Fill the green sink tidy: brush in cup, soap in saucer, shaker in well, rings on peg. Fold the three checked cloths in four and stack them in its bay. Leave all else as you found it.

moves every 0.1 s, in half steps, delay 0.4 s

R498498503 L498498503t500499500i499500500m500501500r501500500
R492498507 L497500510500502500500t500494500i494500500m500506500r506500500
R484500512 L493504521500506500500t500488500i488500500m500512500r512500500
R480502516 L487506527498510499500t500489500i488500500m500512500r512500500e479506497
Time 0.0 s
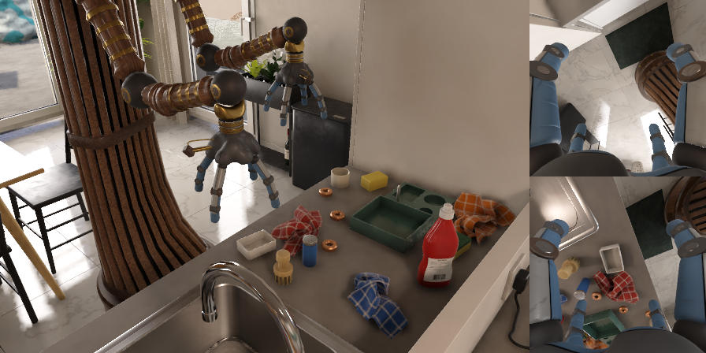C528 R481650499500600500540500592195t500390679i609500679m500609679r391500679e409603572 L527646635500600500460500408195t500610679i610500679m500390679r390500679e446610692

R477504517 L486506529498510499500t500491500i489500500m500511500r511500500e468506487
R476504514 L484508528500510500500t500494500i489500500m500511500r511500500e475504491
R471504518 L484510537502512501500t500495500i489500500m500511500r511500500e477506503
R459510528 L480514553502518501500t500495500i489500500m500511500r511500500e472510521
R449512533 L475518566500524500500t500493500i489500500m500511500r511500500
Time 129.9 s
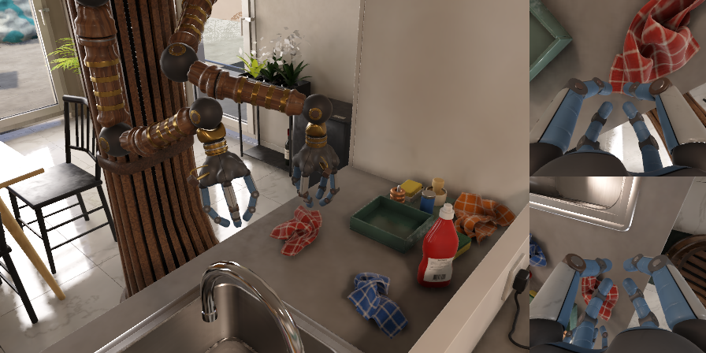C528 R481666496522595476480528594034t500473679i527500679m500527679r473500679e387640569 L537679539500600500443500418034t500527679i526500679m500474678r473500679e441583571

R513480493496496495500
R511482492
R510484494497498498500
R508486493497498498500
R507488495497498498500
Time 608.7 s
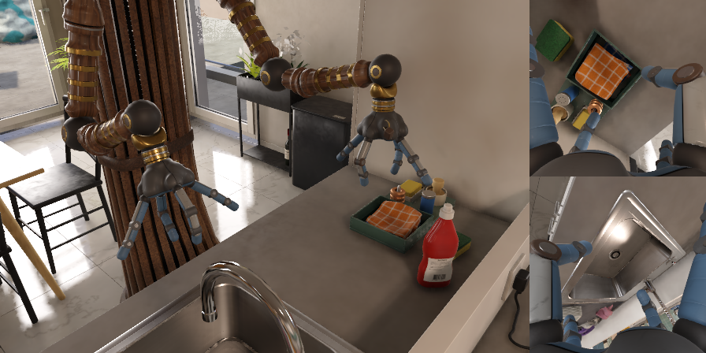C528 R453654461529588463554453430128t500425679i645500658m500573679r356500660e365630557 L578652526502599484422491438121t500571679i646500658m500430679r354500658e509607613

R497490505t500486501m500518500 L466486511501502498500t500517499m500482499
R497490505t500490501m500513500 L466484511500504496500t500514500m500483499
R494490506t500493500 L467486514500504496500
R494490506t500494499 L467486514500504496500t500506500
R496490507t500497499 L470490513500504496500t500504499
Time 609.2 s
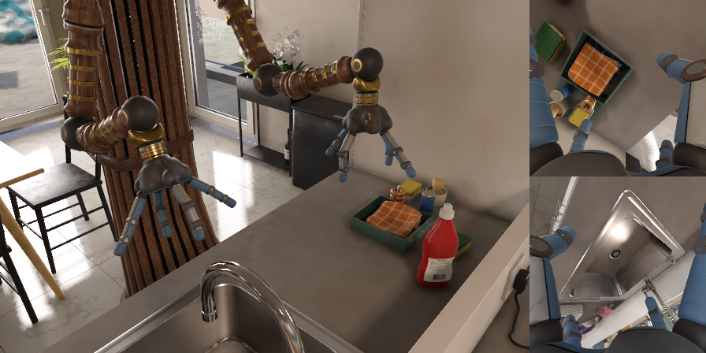C528 R452652461529588463554453430185t500398679i645500658m500603679r356500660e365629558 L569648528505598483420494440178t500599679i646500658m500402680r354500658e503612617

R497490505 L473494515498504495500t500501499
R495492504 L472498517498504495500
R495490504 L473496515498504495500
R494490506 L473496515498504495500
R496490507 L471496516498504495500
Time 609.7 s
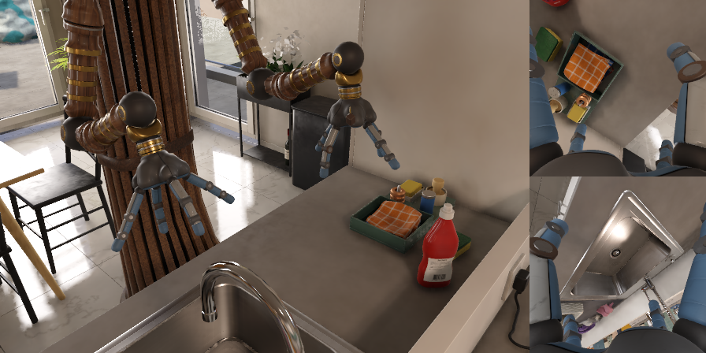C528 R451650462529588463554453430195t500390679i645500658m500610679r356500660e364629558 L561645531510598482418498443195t500610679i646500658m500390679r354500658e498616620

R497490505e500500496 L471496516500504496500
R495490504 L473496515500504496500
R495492504 L475496516498504495500
R495490504 L473496515498504495500
R494490506 L472496517498504495500
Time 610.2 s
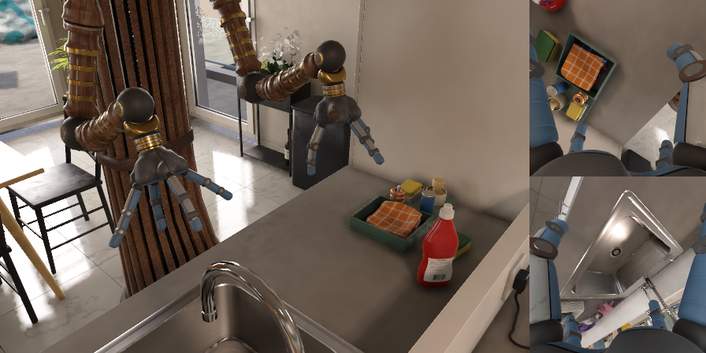C528 R450647463529588463554453430195t500390679i645500658m500610679r356500660e364629557 L553644535515597480415502447195t500609678i646500658m500390679r354500658e491621627

R494490506 L472496517498504495500
R495490504 L472496517498504495500
R495490504 L473496515499504493500
R497492505 L473496515499504493500
R495492504 L473496515498504495500
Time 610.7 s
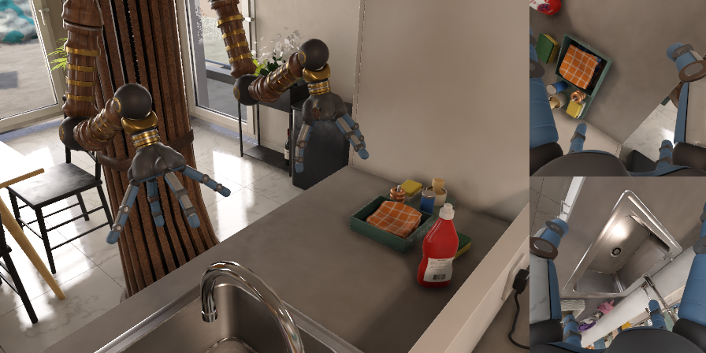C528 R449646463529588463554453430195t500390679i645500658m500610679r356500660e363629557 L547643538519596478414506450195t500609678i646500658m500390679r354500658e487624632

R494490506 L472496514498504495500
R496488507 L473496515498504495500
R497490505 L472496517498504495500
R495492504 L475496516498504495500
R497494505 L485498510
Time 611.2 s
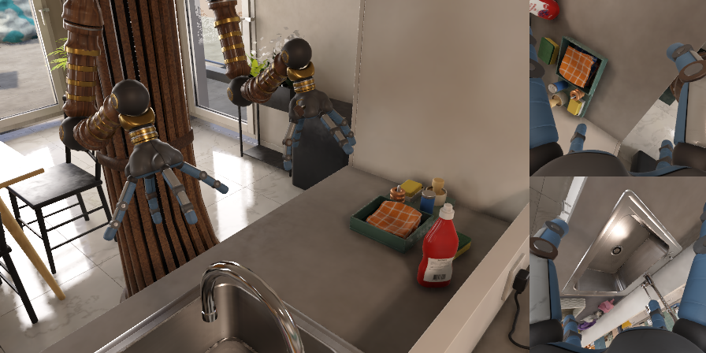C528 R447643464529588463554453430195t500390679i645500658m500610679r356500660e364629557 L538642542524594476412511453195t500609678i646500658m500390679r354500658e480628639

hold
hold
hold
L498498503
hold
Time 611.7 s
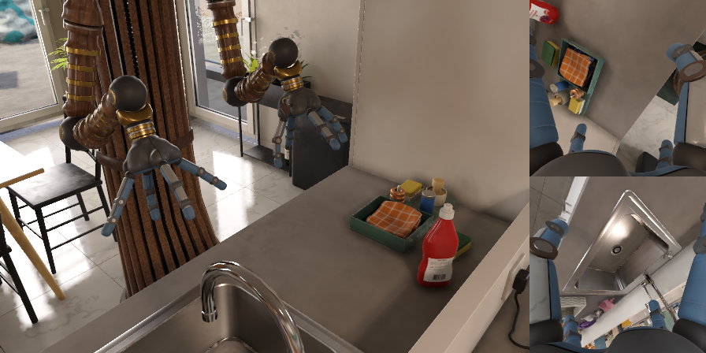C528 R446642464529588463554453430195t500390679i645500658m500610679r356500660e364629557 L534641544527593474411514456195t500609678i646500658m500390679r354500658e476629643

hold
hold
hold
hold
hold
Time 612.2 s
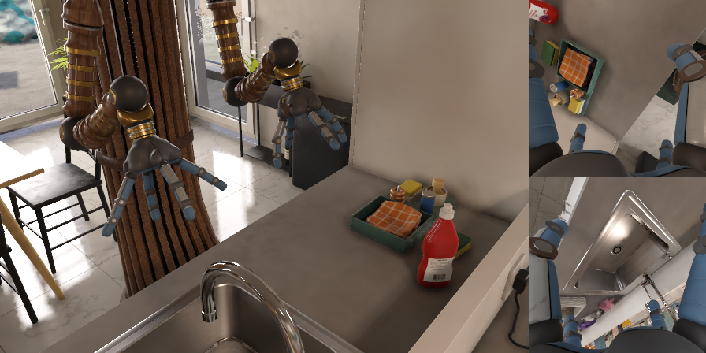C528 R447642464529588463554453430195t500390679i645500658m500610679r356500660e364629557 L534642544527593474411513456195t500609678i646500658m500390679r354500658e476629643

hold
hold
hold
hold
hold
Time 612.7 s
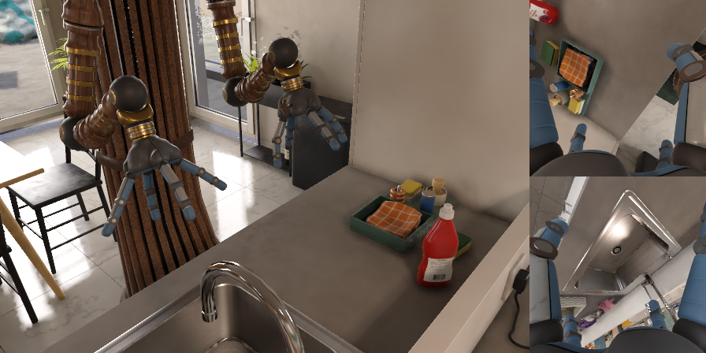C528 R447642464529588463554453430195t500390679i645500658m500610679r356500660e364629557 L534642544527593474411513456195t500609678i646500658m500390679r354500658e476629643

hold
hold
hold
hold
hold
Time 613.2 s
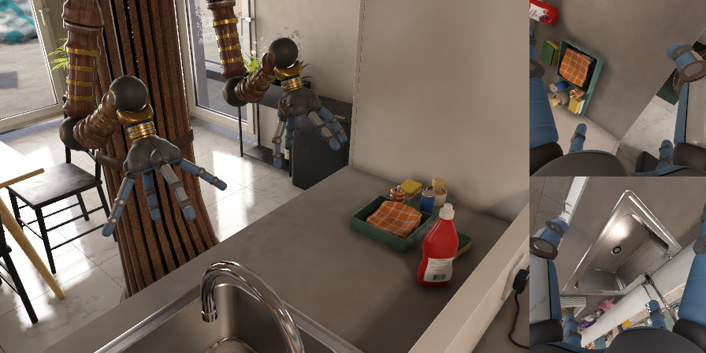C528 R447642464529588463554453430195t500390679i645500658m500610679r356500660e364629557 L534642544527593474411513456195t500609678i646500658m500390679r354500658e476629643

done
